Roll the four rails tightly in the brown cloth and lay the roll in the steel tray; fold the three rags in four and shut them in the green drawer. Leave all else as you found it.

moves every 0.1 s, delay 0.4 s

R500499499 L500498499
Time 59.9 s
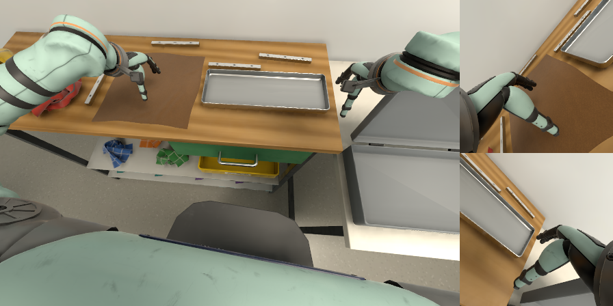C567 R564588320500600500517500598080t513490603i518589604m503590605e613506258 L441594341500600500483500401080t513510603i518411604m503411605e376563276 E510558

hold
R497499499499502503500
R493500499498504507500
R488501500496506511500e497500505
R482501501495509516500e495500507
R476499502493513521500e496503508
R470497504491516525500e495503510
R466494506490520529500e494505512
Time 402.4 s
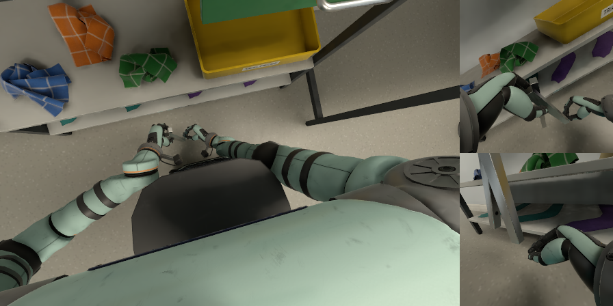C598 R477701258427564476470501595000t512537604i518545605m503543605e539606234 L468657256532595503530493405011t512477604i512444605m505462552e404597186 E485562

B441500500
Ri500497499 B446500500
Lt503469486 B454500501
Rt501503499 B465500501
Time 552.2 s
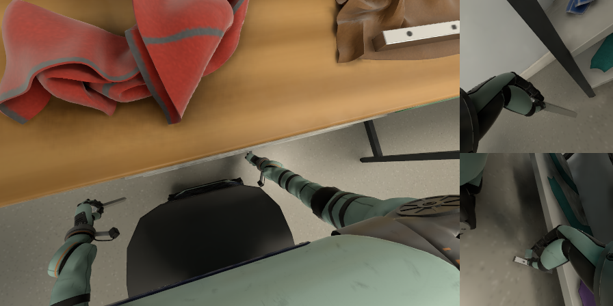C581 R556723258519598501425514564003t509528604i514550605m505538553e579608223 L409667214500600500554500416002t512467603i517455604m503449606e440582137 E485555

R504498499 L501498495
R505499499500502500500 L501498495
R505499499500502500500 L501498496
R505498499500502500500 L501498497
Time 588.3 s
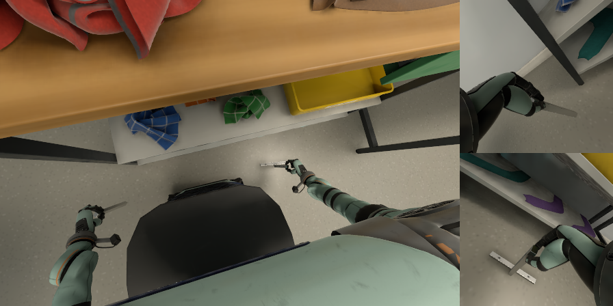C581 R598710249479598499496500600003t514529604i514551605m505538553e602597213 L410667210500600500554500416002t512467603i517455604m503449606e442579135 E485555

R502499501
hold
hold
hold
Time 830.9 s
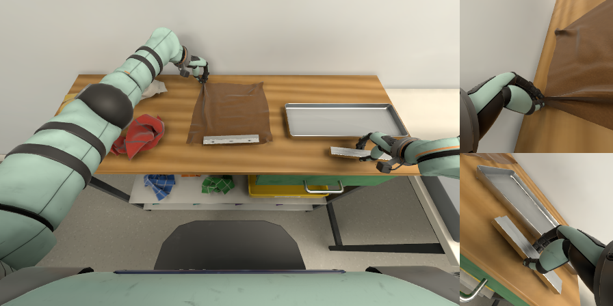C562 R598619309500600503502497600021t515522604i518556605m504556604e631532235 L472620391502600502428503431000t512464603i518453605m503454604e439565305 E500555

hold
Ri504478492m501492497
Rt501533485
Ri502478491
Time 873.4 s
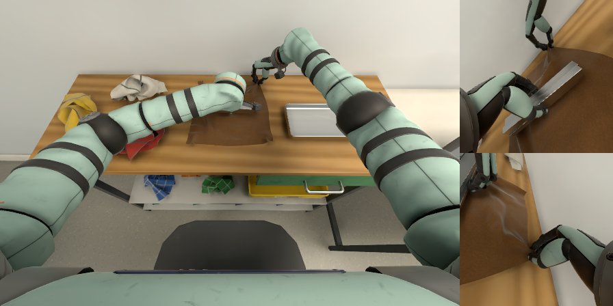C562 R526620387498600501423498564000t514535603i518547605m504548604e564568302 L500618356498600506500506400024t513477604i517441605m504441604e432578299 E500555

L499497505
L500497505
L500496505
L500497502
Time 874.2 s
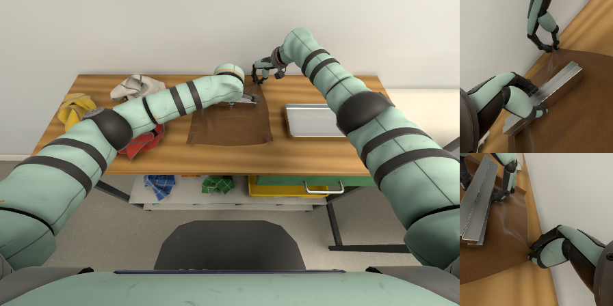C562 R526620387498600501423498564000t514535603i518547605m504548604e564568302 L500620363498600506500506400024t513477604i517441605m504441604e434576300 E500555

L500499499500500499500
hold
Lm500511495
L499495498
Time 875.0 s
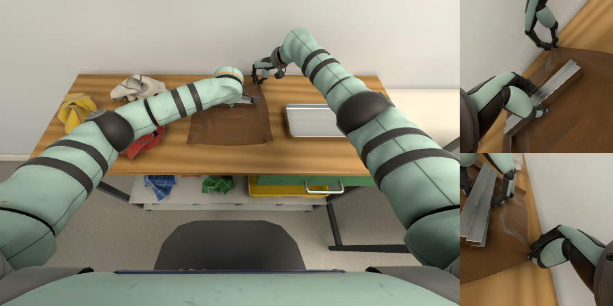C562 R526620387498600501423498564000t514535603i518547605m504548604e564568302 L500622363500600506501506400024t513477604i517441605m503441604e435577299 E500555

hold
hold
hold
hold
hold
hold
hold
Lt503469487
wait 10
Lt501479493i500514496m500507498
Lt500495499i500503499m500502499
Lt500501500i500499500m500499500
Lt500501500i500498500m500498500
Li499500500m500500499
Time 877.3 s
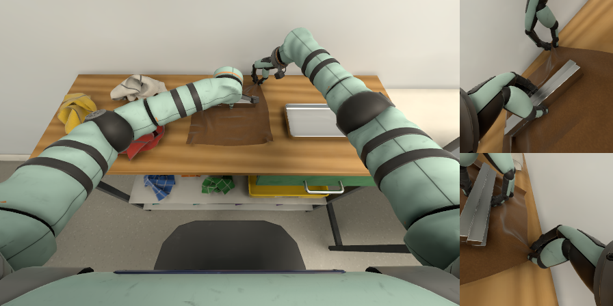C562 R526620387498600501423498564000t514535603i518547605m504548604e564568302 L500622363500600506501506400024t513478604i517441605m503441604e435577299 E500555

L499499498i499500500m500500499
Lt500506500i500496500m500495500
Lt501509500i501493500m501492501
hold
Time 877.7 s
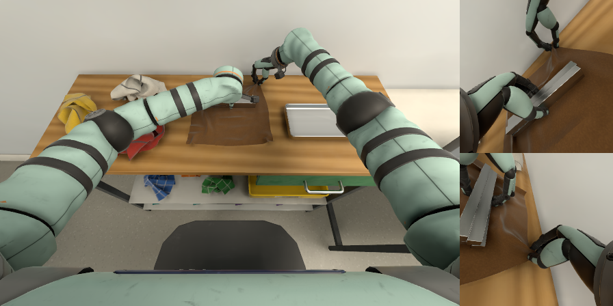C562 R526620387498600501423498564000t514535603i518547605m504548604e564568302 L500621363500600506501506400028t512480605i517439605m502439605e435577300 E500555

Lt500503500i501498500m501498501
L500497499i500501500m500501500
L500492499m500503500
L500487499t500501500m500501500
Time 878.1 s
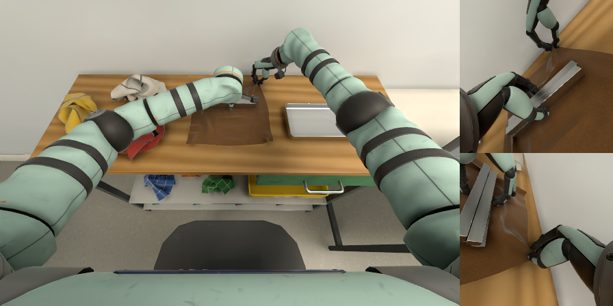C562 R526620387498600501423498564000t514535603i518547605m504548604e564568303 L500621363500600506501506400037t512484605i517435605m503435605e435577300 E500555

L500486498t500501500
L499486498
L497487500500503500500
L496487500500505500500i500499500
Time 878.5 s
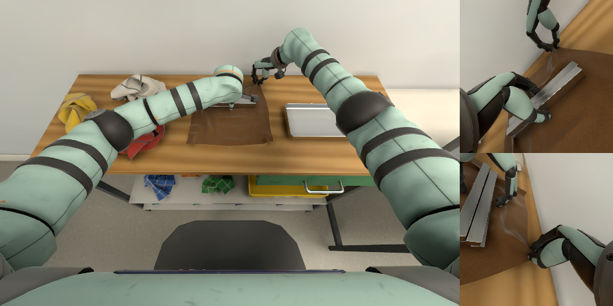C562 R526620387498600501423498564000t514535603i518547605m504548604e564568303 L500620364500600506501506400042t513487605i517434605m503433605e435577300 E500555

L496486500500505500500
L496488500500504500500
L497493500500503500500
hold
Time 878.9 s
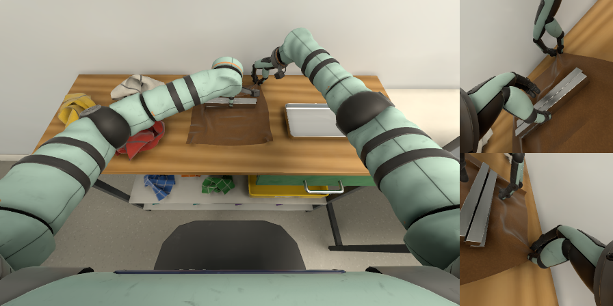C562 R526620387498600501423498564000t514535603i518547605m504548604e564568303 L499615364500600506499506400042t513488605i517434605m503433605e433575301 E500555

hold
hold
L492498505499507500500t500498500i500501500m500501500
L483498511499515500500t500494500i500504500m500502500
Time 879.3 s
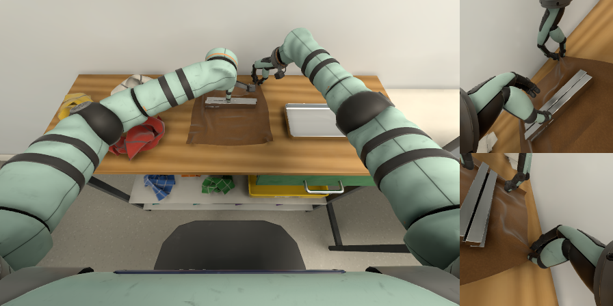C562 R526620387498600501423498564000t514535603i518547605m504548604e564568303 L498611364500600506493506400042t513488605i517433605m503433605e431573301 E500555

L479498513499518500500t500498500i500501500m500501500e480491500
L479498514500517500500t500493499i500504500m500503500e483491500
L480497514500517500500t500500499i500501500m500502500
L480497513499518500500t500499500i500502500m500502500
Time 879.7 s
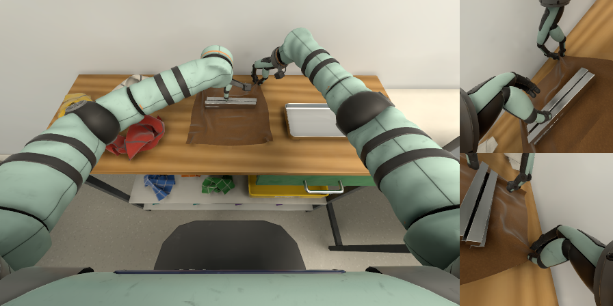C562 R526620387498600502423497564000t514535603i518547605m504548604e564568303 L496611366500600505485505401041t513488605i517434605m503434605e429572301 E500555

L480497513499518500500t500502500m500501500
L481498514500517500500
L483502514501514500500t500496500i500503500m500502500
L484506513501512500500t500499500i500501500
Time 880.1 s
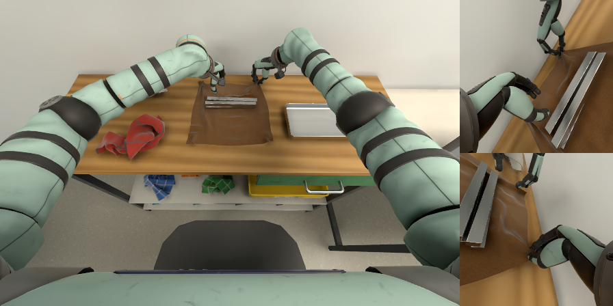C562 R526620387498600502423498564000t514535603i518547605m504548604e564568303 L487611372501600504459504409034t513483604i517437605m503436605e421569301 E500555

L485508513500512500500t500497500i500502500
L486507513500512501500t500500501m500501500
L486507513500511501500t500500501
L487507512500510501500t500501500
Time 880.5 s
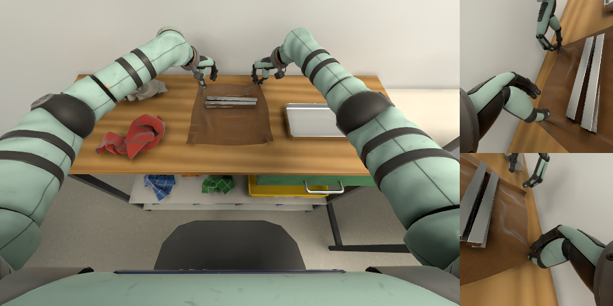C562 R526620387498600502423498564000t514535603i518547605m504548604e564568303 L478612380502600503437504422031t513482604i517439605m503438605e420568301 E500555

L492504506500507501500
L498500500
hold
hold
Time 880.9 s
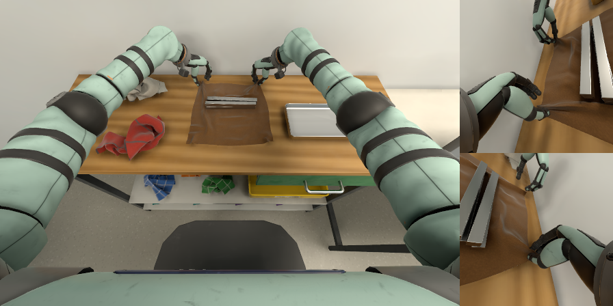C562 R526620387498600502423498564000t514535603i518547605m504548604e564568302 L473616386502600502426503433030t513482605i517440605m503439605e425567302 E500555

hold
hold
L500498497t500499500
hold
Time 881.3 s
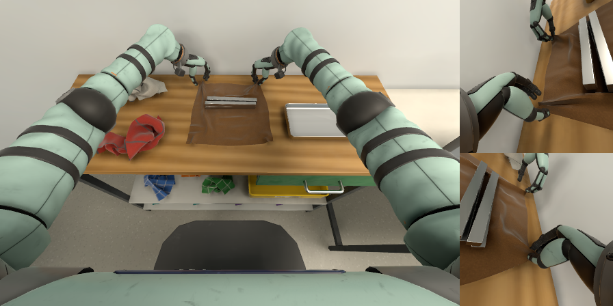C562 R526620387498600502423498564000t514535603i518547605m504548604e564568302 L472617387502600502423502436030t513483604i517440605m503439605e430566303 E500555

hold
hold
L500498497
hold
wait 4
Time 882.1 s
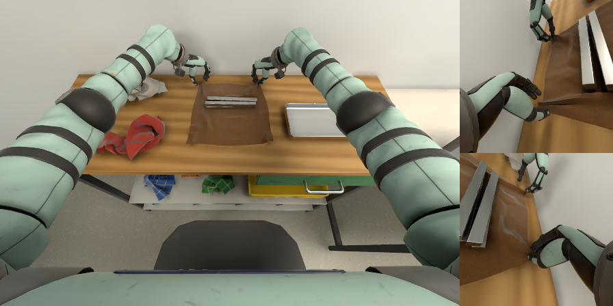C562 R526620387498600502423498564000t514535603i518547605m504548604e564568302 L472617387502600502423502436030t513482604i517440605m503439605e430566303 E500555

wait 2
L500501497m500501500
L500505498m500501500
L501506498t500495500i500503500m500501500
L501506498t500499500i500501500m500501500
L500505498t500495499i500503499m500502499
L500503498t500501500i500499500m500501500
L500502497
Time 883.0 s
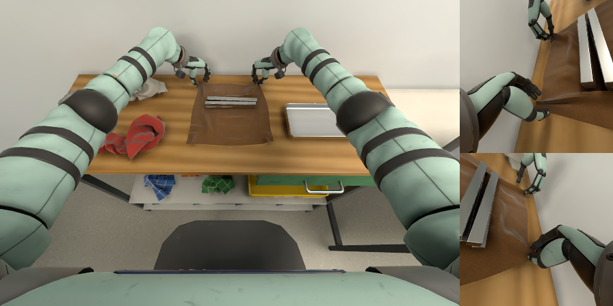C562 R526620387498600502423498564000t514535603i518547605m504548604e564568302 L472619387502600502423502436029t513482604i517440605m503440605e431567303 E500555

L500502497
hold
hold
Lt500502500
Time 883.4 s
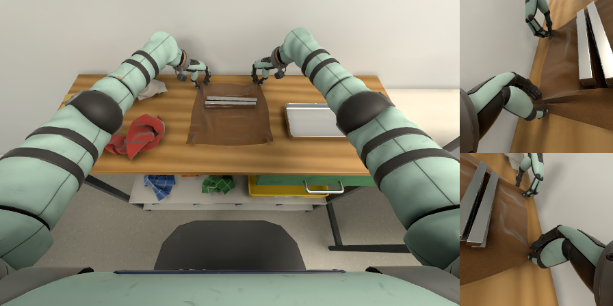C562 R526620387498600502423498564000t514535603i518547605m504548604e564568302 L472622387502600502423502436024t513479604i517442605m503441605e433568303 E500555

Lt500499500i500502500m500503500
Lt500498500m500501500
Lt500493499i500505499m500502499
Lt501487497i500507498m500503499
Lt501487497i500508498m500504499
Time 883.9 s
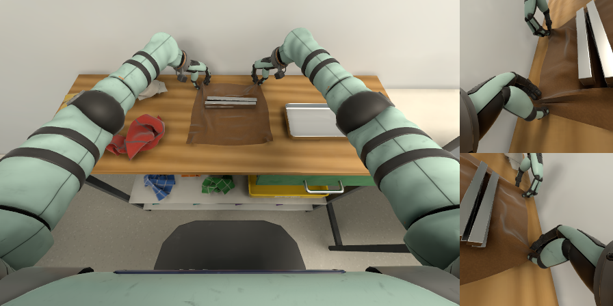C562 R526620387498600502423498564000t514535603i518547605m504548604e564568303 L472622387502600502423502436024t513479604i517441605m503442605e434568303 E500555

hold
Lt500495499i500504500m500503500
Lt500497499i500503500m500503500
Lt500497500m500503500
Lt500497499i500503499m500503499
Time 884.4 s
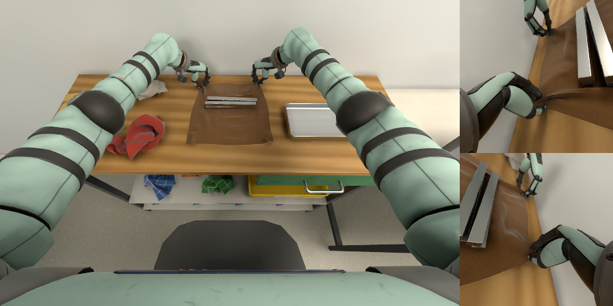C562 R526620387498600501423498564000t514535603i518547605m504548604e564568303 L472623387502600502423502436010t514469602i517448604m504445604e434568303 E500555

Lt500497499m500503499
Lt500496499i500504499
Lm500502500
hold
Lt500496499
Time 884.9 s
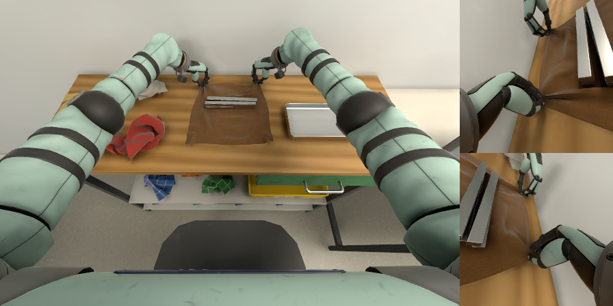C562 R526620387498600502423498564000t514535603i518547605m504548604e564568302 L472623387502600502423502436000t514464601i517452603m504450604e434568303 E500555

Lt500495499i500505499m500502500
R500497497 L500496496
R501495496 L500492495t500495498
R501495495 L500489495t500494498i499507498m500502500
R501495495 L500489495
R501493495500499500500 L500488494500501500500
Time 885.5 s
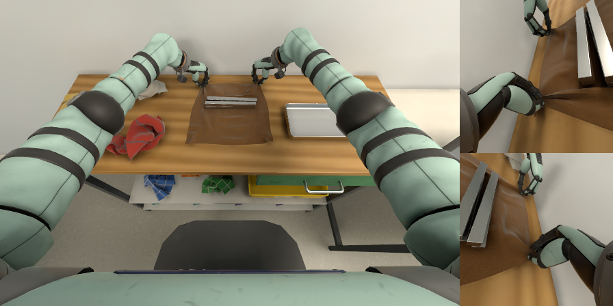C562 R526619387498600502423498564000t514535603i518547605m504548604e564568302 L472622387502600502423502436000t514463602i518452604m504453604e433568303 E500555

R501490493500497500500 L500487492500503500500t501493497m500502499
R500488491500495500500 L501487491500504499500i500507497
R501488491500495500500 L500487491500504499500
R501491493 L500490493500504500500
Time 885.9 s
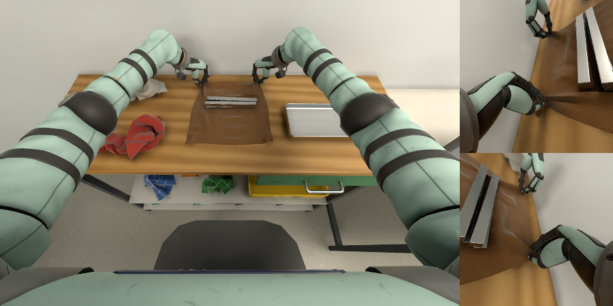C562 R527618386498600502423498564000t514535603i518547605m504548604e566569302 L472619386501600502423502436000t513464602i517452605m504454604e430568303 E500555

R500495496500499500500
hold
R500498498
L500498498
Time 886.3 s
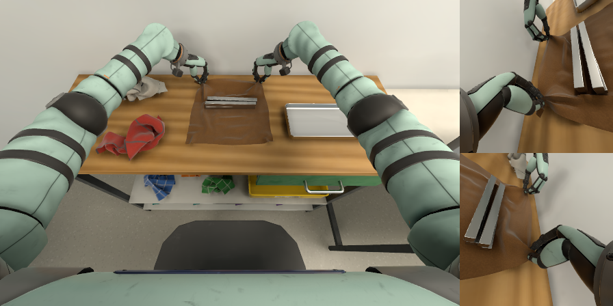C562 R527614383498600502419498559000t514535603i518547605m504548604e571569301 L472614383502600502419503441000t514463602i518452605m503454604e425568302 E500555

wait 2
R500495494503497500500 L500495494503502500500
R500492490505495500500 L500492490505505500500
R501490488506494500500 L500490488506506500500
R501490488506494500500 L500491488506506500500
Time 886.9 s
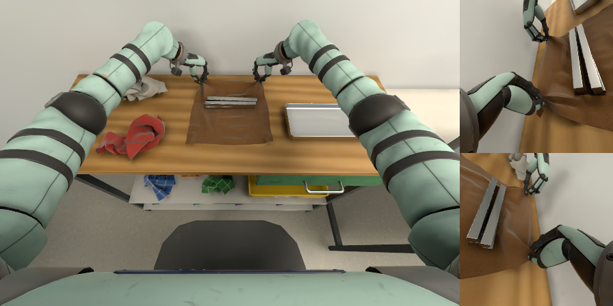C562 R527614383498600501419498559000t514535603i518547605m504548604e571569301 L472614383502600502419503441000t514463602i518452605m503454603e425567302 E500555

R501491489506494500500 L500491489506506501500e488500496
R501492489506494500500 L500492489506506501500
R500493487505494500500 L500492488506506500500
R500495485505494499500 L500494486505506500500
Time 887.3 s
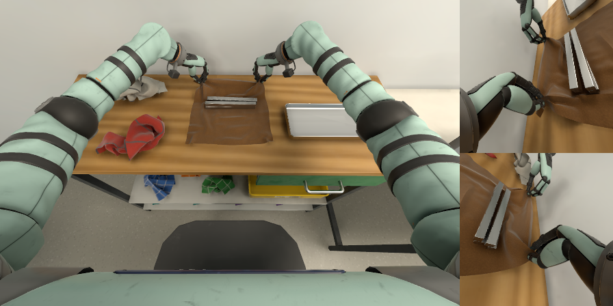C562 R527611380498600508416495553000t514535603i518547605m504548604e576571299 L472612380502600508416506446000t514463602i518452605m503454603e419569300 E500555

R500495485505493499500 L500495485505506501500
R500495485505494499500e512501494 L500495485505506501500
R500495485505494499500 L500495485505506501500
R500495485505494499500 L500495485505506502500
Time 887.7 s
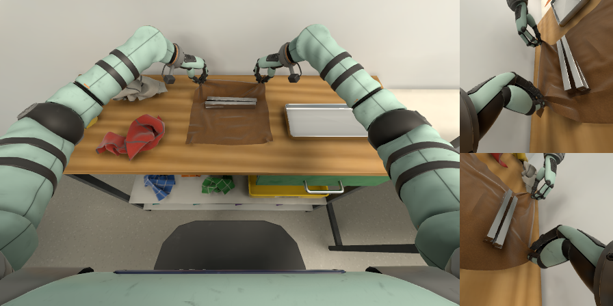C562 R527608376498599517411490545000t514535603i518547605m504548604e583574296 L472609376502598517411510455000t514463602i518452605m503454603e412570298 E500555

R501497486505494499500 L500498485504506502500
R500500487505494499500 L500500486504506501500
R500501487505495498500 L500501487505505501500
R500501486505495498500 L501501487505505502500
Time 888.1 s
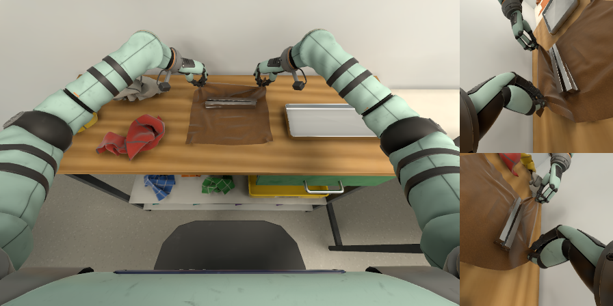C562 R527607370498597526407489534000t514535603i518547605m504548604e591576291 L472607370502596526407511465000t514463602i518452605m503454603e405572293 E500555

R500501486505495499500 L500501487505505502500
R501501487505495499500 L500501487505505502500
R500502489504495498500 L500503488505505501500
R500504491504496498500 L500504491505504501500
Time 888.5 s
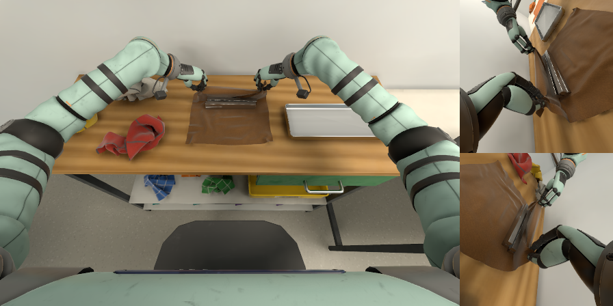C562 R527607365498595532404489527000t514535603i518547605m504548604e594578289 L472607365502595532404512473000t514463602i518452605m503454603e402574291 E500555

R500506492504497499500 L500505492504503502500
R500505491504497499500 L500505491504503502500
R500505491505496498500 L500506491504504502500
R500505491504496498500 L500505492504504501500
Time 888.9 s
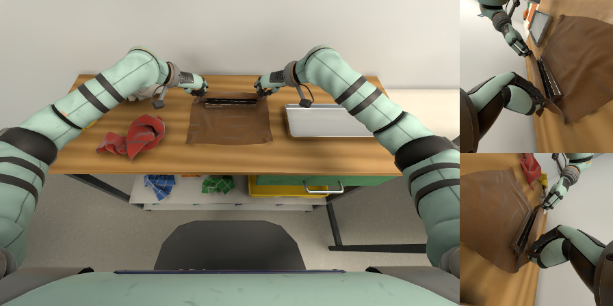C562 R527608360498592539402489519000t514535603i518547605m504547604e597580285 L472608360503592540402511481000t514463602i518452605m503454603e398576288 E500555

R500502494502498499500 L500502494
hold
hold
hold
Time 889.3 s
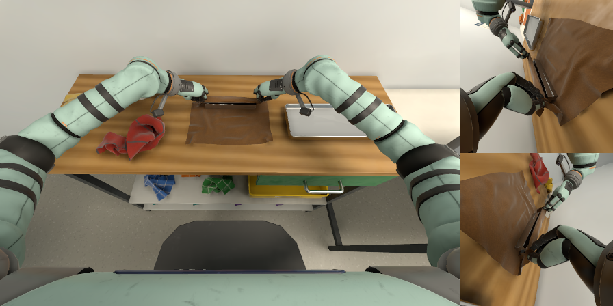C562 R527611357498589545401491513000t514535603i518547605m504547604e599583282 L472611357502589545401509487000t514463602i518452605m503454603e396578285 E500555

hold
R501498499 L500498499
R501499501 L500499500
hold
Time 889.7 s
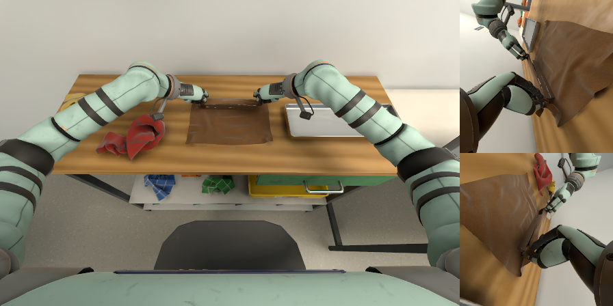C562 R527612356498588547401491511000t514535603i518547605m504547604e599583281 L472612356503588547401509489000t514463602i518452605m503454603e396579284 E500555

hold
R500498499501500500500 L500498499
hold
hold
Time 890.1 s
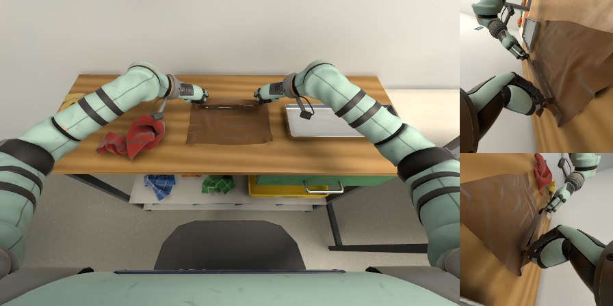C562 R527612357497588547401491511000t514535603i518547605m504547604e599583281 L472613356503588547401509489000t514463602i518452605m503454603e396579284 E500555

hold
hold
hold
hold
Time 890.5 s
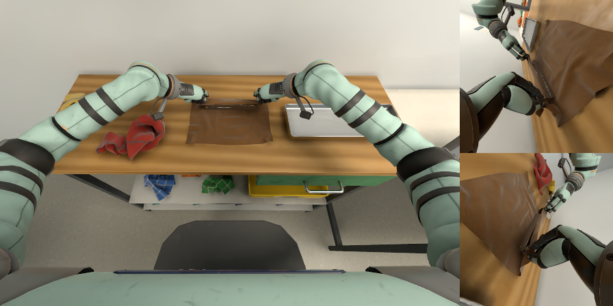C562 R527612357497588548401491511000t514535603i518547605m504547604e599584281 L472613356503588547401509489000t514463602i518452605m503454603e396579284 E500555

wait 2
R500502497501499499500 L500502497502501501500
R500506495502497499500 L500506495503502502500
R500508494502497498500 L500507495502503502500
R500508494502497498500 L500507495502503502500
R500507496 L500507496
R500506498t500508497 L500506498
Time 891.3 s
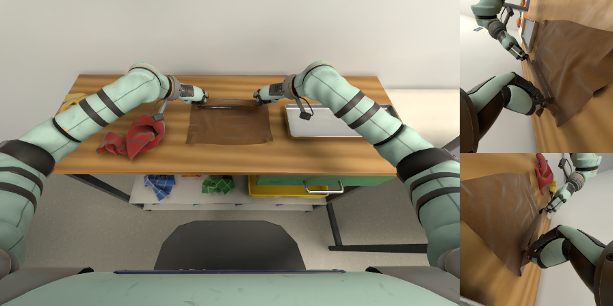C562 R527613356497588548401492510000t514535603i518547605m504547604e599584281 L472614356502587549401508490000t514463602i518452605m503454603e396579284 E500555

R501507498 L500506499
R501507499 L500506499
L499503499
hold
